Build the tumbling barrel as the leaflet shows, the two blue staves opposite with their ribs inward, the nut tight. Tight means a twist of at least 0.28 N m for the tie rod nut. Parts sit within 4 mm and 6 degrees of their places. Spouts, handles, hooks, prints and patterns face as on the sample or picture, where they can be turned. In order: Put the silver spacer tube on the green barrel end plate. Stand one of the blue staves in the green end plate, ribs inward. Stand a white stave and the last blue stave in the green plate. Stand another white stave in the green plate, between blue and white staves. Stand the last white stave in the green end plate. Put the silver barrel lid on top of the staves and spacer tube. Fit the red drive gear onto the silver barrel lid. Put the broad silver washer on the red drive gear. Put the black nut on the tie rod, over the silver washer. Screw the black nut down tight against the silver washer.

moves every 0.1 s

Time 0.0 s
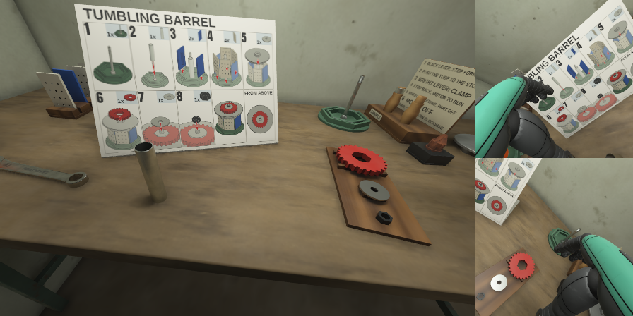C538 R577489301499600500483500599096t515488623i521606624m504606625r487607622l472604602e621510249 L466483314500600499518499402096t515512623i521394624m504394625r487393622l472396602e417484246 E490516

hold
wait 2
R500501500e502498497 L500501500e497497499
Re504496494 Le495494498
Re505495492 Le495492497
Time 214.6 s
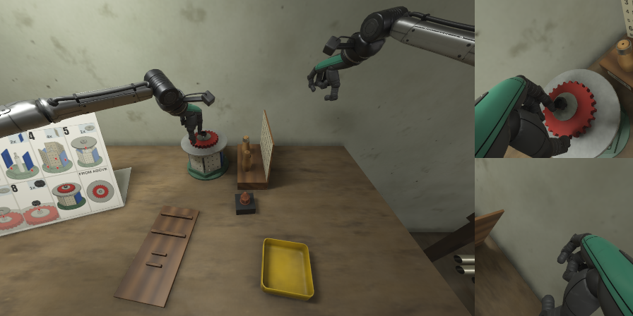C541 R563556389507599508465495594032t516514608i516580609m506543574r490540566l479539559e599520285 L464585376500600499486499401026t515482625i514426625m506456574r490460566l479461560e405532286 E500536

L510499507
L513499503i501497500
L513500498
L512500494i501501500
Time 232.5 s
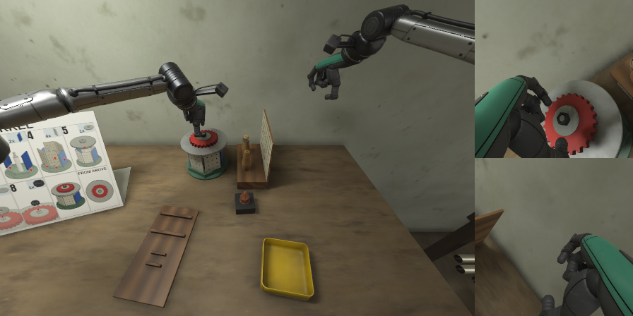C541 R563555389507599508465495594032t516514608i516580609m506543574r490540566l479539559e599520285 L467583379500600500502500400034t516486612i515420613m506456574r490460566l479461560e412529290 E500536

L500502501500489500500t501491497i501506498
L500502501500490500500t500496499i500503499l500500499
L500502501500490500500t499501500i500502500l500500499
L500501501500489500500t500499500i501504500l500499500e509495503
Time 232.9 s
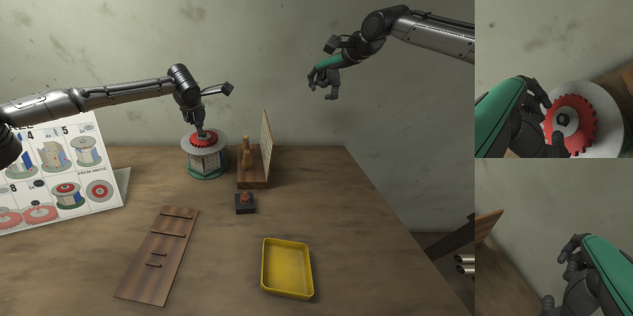C541 R563555389507599508465495594032t516514608i516580609m506543574r490540566l479539559e599520285 L467584379500600500520500402022t516479607i517427608m506456574r490460566l479461559e415529291 E500536

L500501500500489500500l500500501
L501500500500490500500t501497500i500502500
L500503501500490500500t500499499i500502499l500501500
L500502502500491500500t500496499i500504498m500500498r500500498l500500498
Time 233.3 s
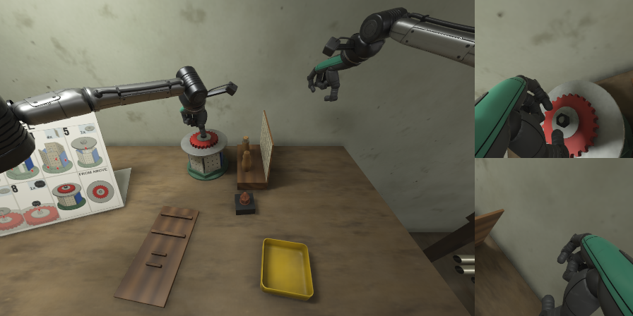C541 R563556389507599508465495594032t516514608i516580609m506543574r490540566l479539559e599520285 L467585380501600500536500407018t517476606i517431608m506456574r490460566l479461560e418529293 E500536

L500501501500492500500t500501500i500501500m500500501r500500501l500500499
L500500500500493500500t500500501i500499501m500500501r500500501
L500500500500495500500l500500501
L500500500500497500500t500499500
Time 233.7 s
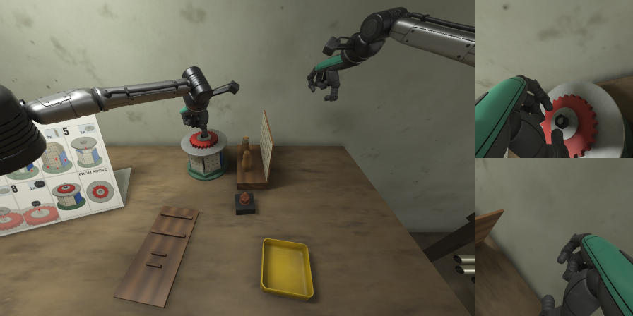C541 R563556389507599508465495594032t516514608i516580609m506543574r490540566l479539559e599520285 L467585380501600500545500411017t517476607i517432608m506456574r490460566l478461559e421529294 E500536

L500500500500497500500i500499500
L500501500
L500503500
L500504500
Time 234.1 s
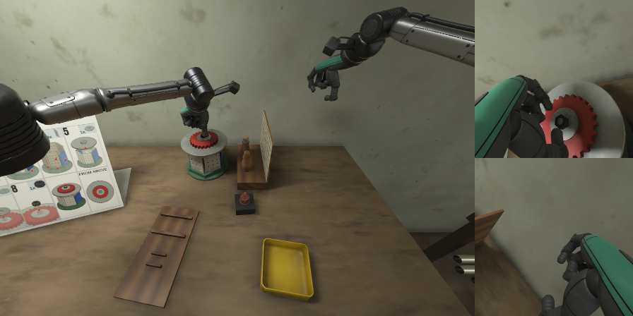C541 R563556389507599508465495594032t516514608i516580609m506543574r490540566l479539559e599520285 L467586381501600500548500412017t517475606i517431608m506456574r490460566l478461560e422529294 E500536

L500505500
L500505499
L500504499
L500503500
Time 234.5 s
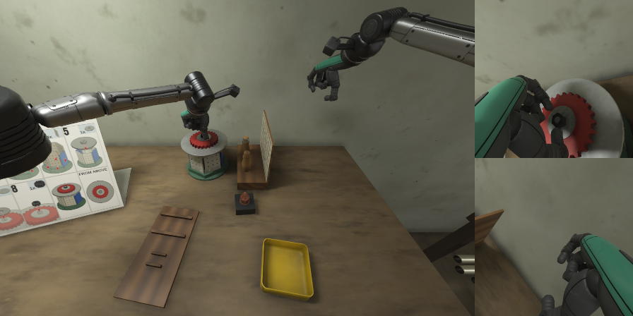C541 R563556389507599508465495594032t516514608i516580609m506543574r490540566l479539559e599520285 L467588380501600500547500412017t517475606i517431608m506456574r490460566l478461560e422530294 E500536

hold
hold
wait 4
L501499500
hold
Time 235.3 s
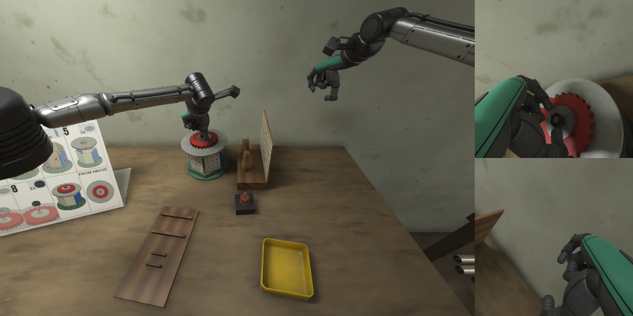C541 R563556389507599508465495594032t516514608i516580609m506543574r490540566l479539559e599520285 L467589381501600500547500412017t517475606i517431608m506456574r490460566l478461560e422531295 E500536

L500499499
hold
L499500500
L499505500500499501500
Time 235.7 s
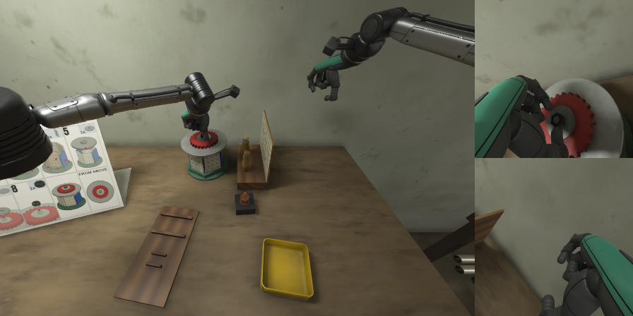C541 R563556389507599508465495594032t516514608i516580609m506543574r490540566l479539559e599520285 L467589381501600500547500412017t517475606i517431608m506456574r490460566l478461560e422531295 E500536

L499509499
L499506499
hold
L500500500
hold
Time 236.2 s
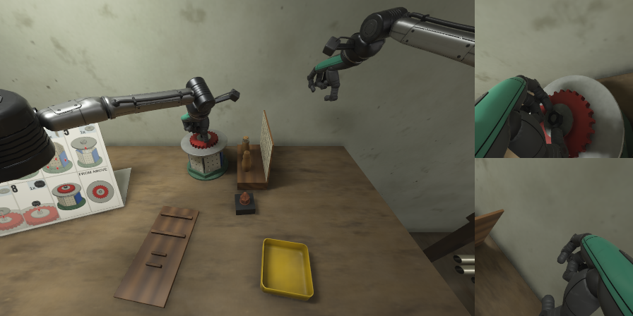C541 R563556389507599508465495594032t516514608i516580609m506543574r490540566l479539559e599520285 L467591381500600500548500412017t517475606i517431608m506456574r490460566l478461560e422532295 E500536

Lt501497500i500503500
Lt501495500i501505500
Li501505500
Li500505500
Li500505500
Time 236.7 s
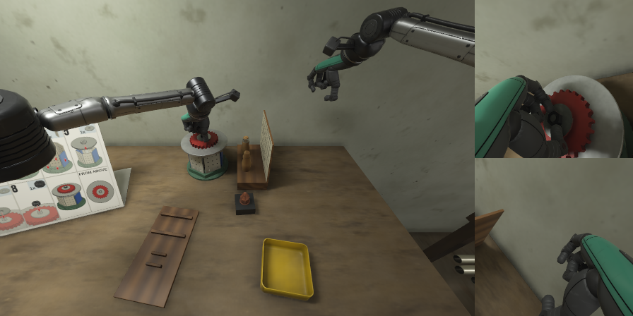C541 R563556389507599508465495594032t516514608i516580609m506543574r490540566l479539559e599520285 L467591381500600500548500412009t518470606i518436608m506456574r490460566l478461560e422532295 E500536

Lt500499500i500505500
Lt500498500i500500499
Lt500501500i500501499
Lt500495497i501507496m500500498r500500498l501500499
Lt501488494i503514493m500500497r500500497l501500497
L500500499500501500500t502484492i504517491m500500497
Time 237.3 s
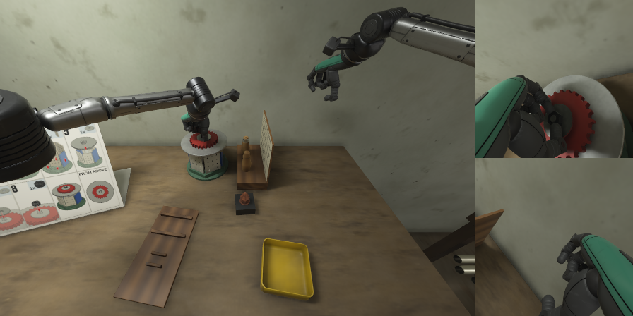C541 R563556389507599508465495594032t516514608i516580609m506543574r490540566l479539559e599520285 L467591381500600500548500412006t518469606i518439608m506456573r490460565l479461558e422532295 E500536

L500499499500506500500i503516491m500500497r500500497l501500497
L500499500500511500500i504517490m500500497r500500497
L500500500500513500500t501484492m500500497l501499498
L501500500500513500500m500500497r500500497l500500498
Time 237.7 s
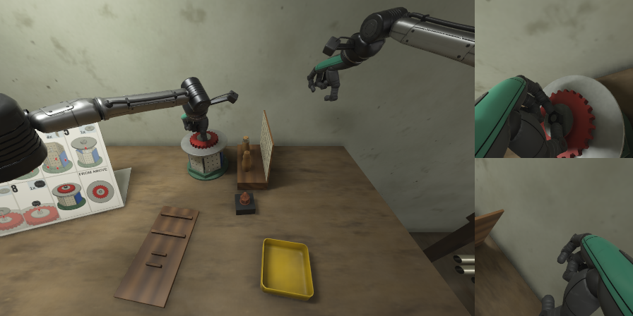C541 R563556389507599508465495594032t516514608i516580609m506543574r490540566l479539559e599520285 L467591381500600500538500408006t519468606i518439608m506456569r490460561l479461555e419532294 E500536

L501500500500513500500e491497496
L501500500500514500500m500500497r500500497l500500498
L501500500500514500500
L501500500500513500500m500500497r499499498l500499498
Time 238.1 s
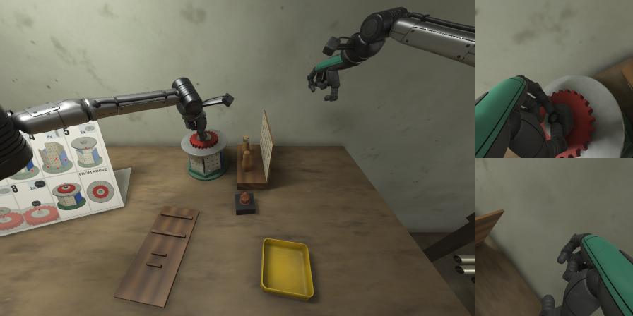C541 R563556389507599508465495594032t516514608i516580609m506543574r490540566l479539559e599520285 L467591381500600500516500401006t519468606i518439608m506456565r491460558l479461553e415532292 E500536

L501500500500513500500
L501500500500514500500
L501499500500514500500m500499499r500499499l500499499
L501499500501513500500
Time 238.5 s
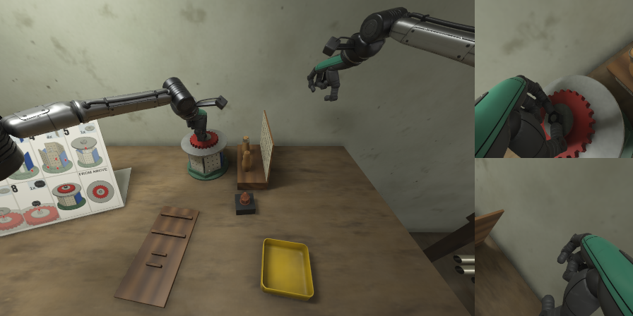C541 R563556389507599508465495594032t516514608i516580609m506543574r490540566l479539559e599520285 L467591381499600499496499400006t518468606i518439608m506456563r490459557l479460551e413533291 E500536

L501499500501513500500
L501499500500514500500i504518489r500498499l500499500
L501499500500514500500
L501499500500513500500
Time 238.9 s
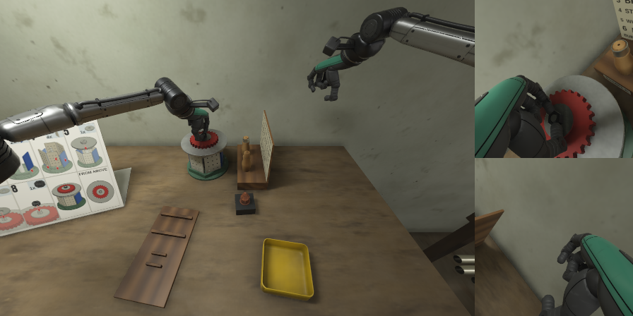C541 R563556389507599508465495594032t516514608i516580609m506543574r490540566l479539559e599520285 L467591381500600500478500403006t518468606i518439608m506455563r490457556l478458551e411535290 E500536

L501500500500513500500
L501499500500513500500
L501499500500514500500e500501500
L502500500500514500500
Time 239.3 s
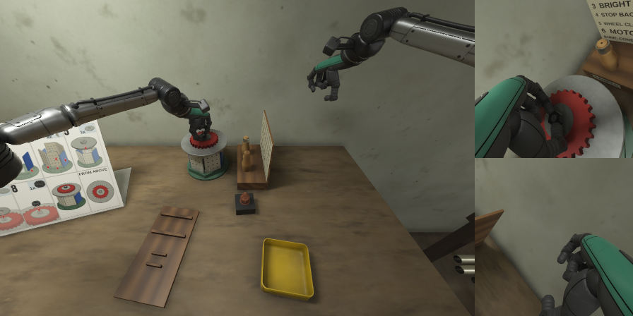C541 R563556389507599508465495594032t516514608i516580609m506543574r490540566l479539559e599520285 L467591382500600500456500410006t519468607i518439608m506455563r490457556l478458551e410536289 E500536

L502500500500513500500
L502499500500513500500
L502500500500514500500
L502500500501514500500
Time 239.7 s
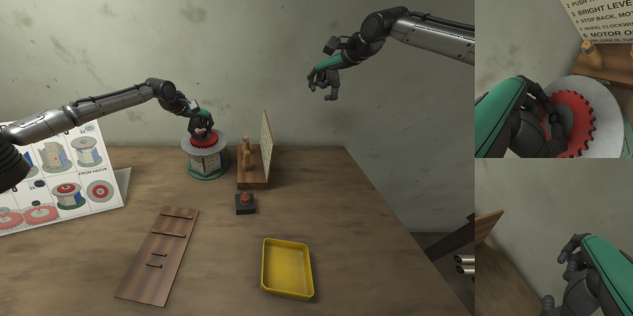C541 R563556389507599508465495594032t516514608i516580609m506543574r490540566l479539559e599520285 L467591382500600500439499421007t519469607i518439608m506455563r490457556l478458551e412538290 E500536

L502500499501514500500
L502500499500514500500
L502500499499514500500
L502500499500514500500
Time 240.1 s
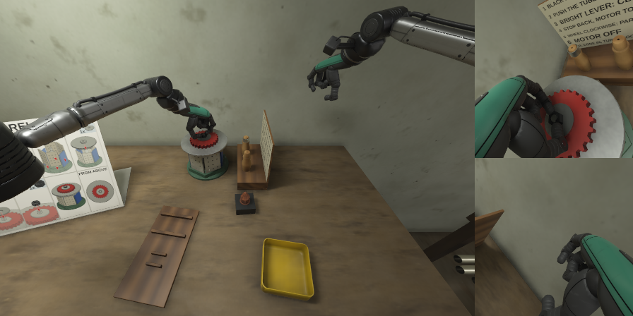C541 R563556389507599508465495594032t516514608i516580609m506543574r490540566l479539559e599520285 L467591382500600500424500435007t520469607i518439608m506455563r490457556l478458551e415541291 E500536

L502500499500514500500
L502500499500514500500t499484491
L502500499500514500500
L502500499500513501500
